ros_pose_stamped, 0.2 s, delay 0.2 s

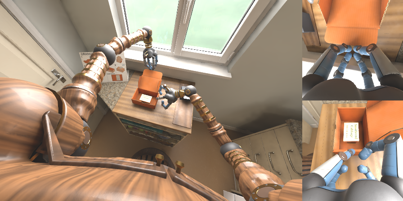R 593 105 88, 2 75 -66, 70 -48 -53, 17, tips 0 -2 180, 34 0 132, 0 34 132, -35 0 132. L 849 242 185, -19 -21 -96, -71 70 -1, 15, tips 0 17 179, 17 0 179, 0 -17 179, -18 0 179. Base. Camera 104 19 817, 52 16 -84, 30 -96 0
right_pose: {position: {x: 0.5934, y: 0.1052, z: 0.0878}, orientation: {x: -0.846, y: -0.338, z: -0.164, w: 0.379}}
right_gripper: {position: 0.0167}
right_thumb: {thumb_x: 0.0000, thumb_y: -0.0018, thumb_z: 0.1795}
right_index: {index_x: 0.0340, index_y: 0.0004, index_z: 0.1323}
right_middle: {middle_x: 0.0002, middle_y: 0.0345, middle_z: 0.1321}
right_ring: {ring_x: -0.0346, ring_y: -0.0002, ring_z: 0.1324}
left_pose: {position: {x: 0.8494, y: 0.2422, z: 0.1852}, orientation: {x: 0.383, y: -0.913, z: 0.061, w: 0.129}}
left_gripper: {position: 0.0148}
left_thumb: {thumb_x: 0.0000, thumb_y: 0.0173, thumb_z: 0.1787}
left_index: {index_x: 0.0174, index_y: 0.0000, index_z: 0.1788}
left_middle: {middle_x: -0.0002, middle_y: -0.0171, middle_z: 0.1788}
left_ring: {ring_x: -0.0175, ring_y: 0.0003, ring_z: 0.1789}
base: {forward: 0.0000, left: 0.0000, turn_left: 0.000}

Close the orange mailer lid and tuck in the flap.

right_pose: {position: {x: 0.5909, y: 0.1078, z: 0.0790}, orientation: {x: -0.848, y: -0.341, z: -0.159, w: 0.374}}
right_gripper: {position: 0.0141}
right_thumb: {thumb_x: 0.0000, thumb_y: 0.0007, thumb_z: 0.1786}
right_index: {index_x: 0.0346, index_y: 0.0005, index_z: 0.1329}
right_middle: {middle_x: 0.0002, middle_y: 0.0346, middle_z: 0.1320}
right_ring: {ring_x: -0.0346, ring_y: -0.0002, ring_z: 0.1325}
left_pose: {position: {x: 0.7933, y: 0.2391, z: 0.2307}, orientation: {x: 0.387, y: -0.903, z: 0.093, w: 0.163}}
left_gripper: {position: 0.0166}
left_thumb: {thumb_x: 0.0000, thumb_y: 0.0193, thumb_z: 0.1795}
left_index: {index_x: 0.0179, index_y: 0.0004, index_z: 0.1790}
left_middle: {middle_x: -0.0002, middle_y: -0.0174, middle_z: 0.1790}
left_ring: {ring_x: -0.0179, ring_y: 0.0004, ring_z: 0.1791}
base: {forward: 0.0003, left: 0.0000, turn_left: 0.000}
